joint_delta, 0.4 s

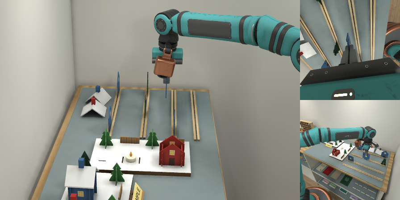R joints 54 8 90 0 82 -129, 465 -548 148, 0 0 -100, -97 26 0, 2. Base. Camera 916 1109 893, -21 -88 -44, -98 22 2

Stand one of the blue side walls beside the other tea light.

R411461536503504588498
